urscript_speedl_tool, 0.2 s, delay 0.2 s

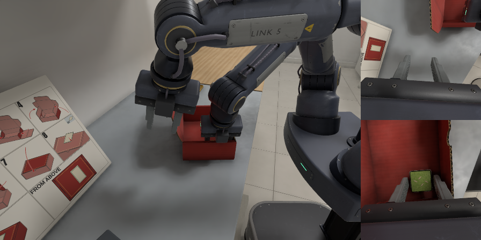R 106 440 571, 0 93 38, 100 0 0, 51. L -45 265 411, -18 94 30, 98 21 -5, 42. Base. Camera 468, -1 53 85, 100 2 0

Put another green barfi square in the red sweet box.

speedl(in_tool([0.163, -0.016, -0.030, 0.12, -0.06, -0.45]), a=5) # right
rq_move(128) # right
speedl(in_tool([0.000, 0.000, 0.000, 0.00, 0.00, 0.00]), a=5) # left
rq_move(157) # left
set_base([0.000, 0.000, 0.00])
